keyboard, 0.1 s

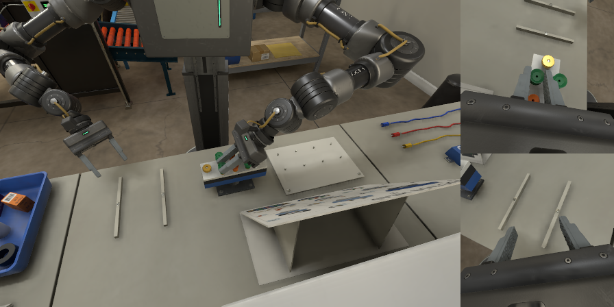R -350 515 389, 56 65 -52, -69 1 -73, 72. L -20 485 367, -71 68 -19, -25 0 97, 21. Camera 1429, 0 76 64, 100 0 0

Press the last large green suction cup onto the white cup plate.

L> z15
